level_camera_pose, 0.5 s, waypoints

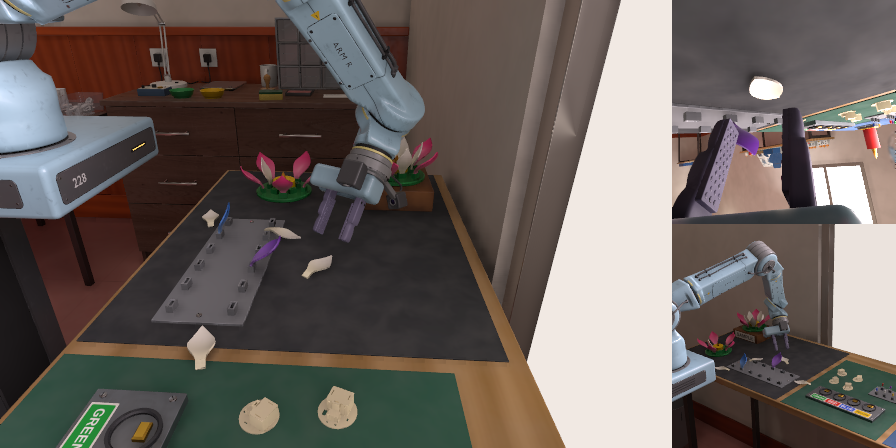R 10 277 540, -36 79 -50, 81 -1 -59, 35. Camera 324, 0 44 90, 100 0 0
R503569385464579450581499441035

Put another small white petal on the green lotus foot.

R498576378465579450582500443035
